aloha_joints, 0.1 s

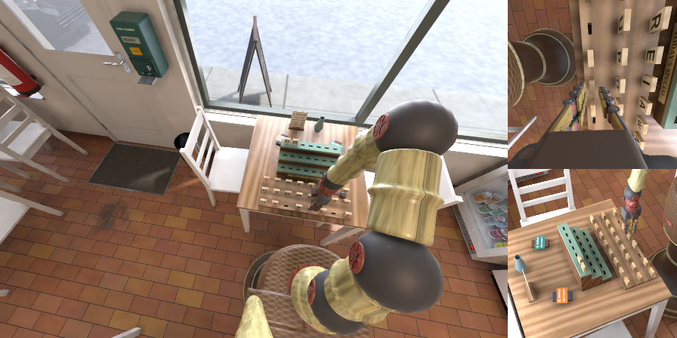R joints 6 16 43 111 0 11 -97, 419 -43 831, -1 0 -100, 100 1 -1, 26. Torso joints 282. Base. Camera 43 203 1757, 50 9 -86, 18 -98 0
[0.112, 0.275, 0.751, 1.930, 0.006, 0.195, -1.696, 0.20, 0.282, 0.000, 0.000, 0.000]

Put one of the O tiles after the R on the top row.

[0.108, 0.315, 0.770, 1.904, 0.003, 0.164, -1.689, 0.00, 0.282, 0.000, 0.000, 0.000]
